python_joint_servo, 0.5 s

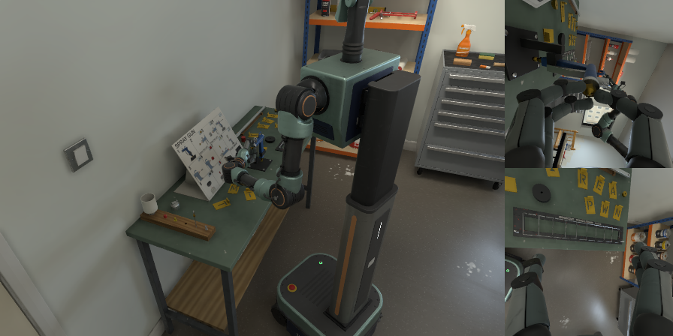R joints 7 41 123 28 -97 73, 509 -390 264, 48 -16 -86, 46 -79 40, 126, tips 0 -75 146, 12 74 147, -12 74 147. L joints -7 7 90 98 -66 90, 467 66 165, 40 -91 -4, 12 1 99, 5, tips 0 15 129, 12 -12 131, -12 -1 126. Torso joints 792. Base. Camera -547 962 979, 62 -54 -57, -67 -74 -3
right.servo_j([0.120, 0.708, 2.143, 0.494, -1.692, 1.277])
right.gripper.move(0.126)
right.move_thumb(0.000, -0.075, 0.146)
right.move_index(0.012, 0.074, 0.147)
right.move_middle(-0.012, 0.074, 0.147)
left.servo_j([-0.120, 0.123, 1.570, 1.705, -1.156, 1.571])
left.gripper.move(0.005)
left.move_thumb(0.000, 0.015, 0.129)
left.move_index(0.012, -0.012, 0.131)
left.move_middle(-0.012, -0.001, 0.126)
torso.move(0.792)
base.move(0.000, 0.000, 0.000)

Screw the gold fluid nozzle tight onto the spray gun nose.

right.servo_j([0.121, 0.708, 2.141, 0.494, -1.691, 1.276])
left.servo_j([-0.123, 0.116, 1.538, 1.740, -1.136, 0.440])
left.gripper.move(0.000)
left.move_thumb(0.000, 0.002, 0.122)
left.move_index(0.012, 0.003, 0.124)
left.move_middle(-0.012, 0.003, 0.125)
